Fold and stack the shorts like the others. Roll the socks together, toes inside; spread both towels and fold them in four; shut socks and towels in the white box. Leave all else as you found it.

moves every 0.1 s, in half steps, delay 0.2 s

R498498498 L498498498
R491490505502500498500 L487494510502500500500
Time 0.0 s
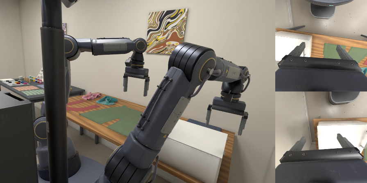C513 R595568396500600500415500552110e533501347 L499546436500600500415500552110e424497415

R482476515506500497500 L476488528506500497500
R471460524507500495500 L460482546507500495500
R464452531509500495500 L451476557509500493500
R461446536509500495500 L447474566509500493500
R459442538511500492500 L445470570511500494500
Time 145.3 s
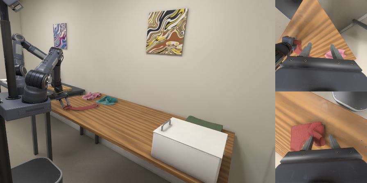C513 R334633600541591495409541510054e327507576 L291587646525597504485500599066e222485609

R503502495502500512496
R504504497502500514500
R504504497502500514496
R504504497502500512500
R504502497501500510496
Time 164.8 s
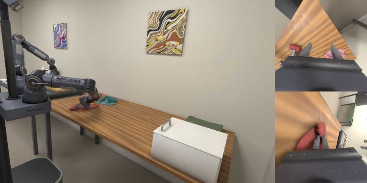C513 R359631596417556510445417506007e412559522 L292587646525597504485500599066e222485609

hold
R500498500
hold
R500496500
Re500506498
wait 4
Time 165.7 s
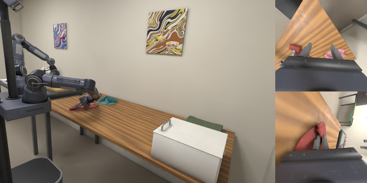C513 R359631596418556510445417506007e412560522 L292587646525597504485500599066e222485609

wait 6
R498498498500500500513
hold
hold
hold
hold
R502498500
R506496499
R512494496
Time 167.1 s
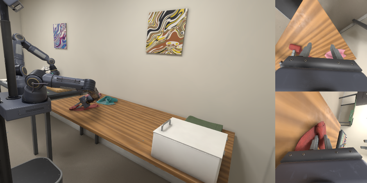C513 R359631596417556510445417506020e412560522 L292587646525597504485500599066e222485609

R518490496500500500503
R522490495
R524490497
R524490497500500500504
R522490497
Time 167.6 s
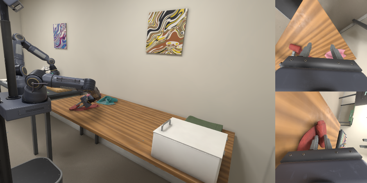C513 R363629596417556510445417507020e413558521 L292587646525597504485500599066e222485609

R516490496499500496506
R510482497498500484500
R504474497498500470505
R502466498496500460500
R502466498496500458505
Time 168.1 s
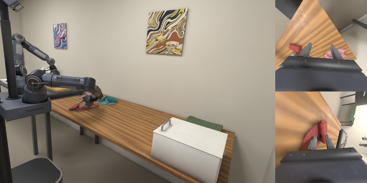C513 R368626595422561509439421507035e413550521 L292587646525597504485500599066e222485609

R504466499496500460500e482412519
R504468499496500460503e476414519
R496478499495500466500e477432521
R486490500496500472503e476444528
R480498501496498472500e471448536
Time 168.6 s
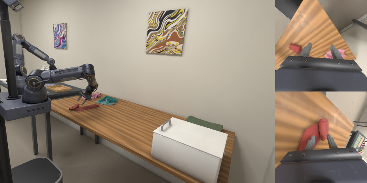C513 R369618595448585507415448510043e409527524 L292587646525597504485500599066e222485609

R478498501498498468504e462442544
R474496502497500464500e451436551
R472494500496500460505e440436559
R472494500496500460500
R472494502496500460503
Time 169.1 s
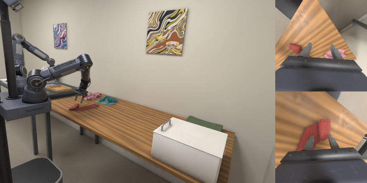C513 R363617596474597503404474511055e398512536 L292587646525597504485500599066e222485609

R474494502494500460500
R476494501495500464500
R482494501498500470500
R486494498499500476500
R490496497498500484500
